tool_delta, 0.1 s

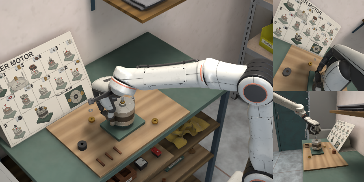R -98 1173 1181, 0 100 2, -45 -2 89, 1, tips 24 50 155, 26 82 157, 9 63 92, -15 60 81, -31 59 74. Camera 1325, 1 67 74, 100 -2 0

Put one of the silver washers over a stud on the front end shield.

R487506498500501482499t501504498i501495498m500500501r500500500l501500500
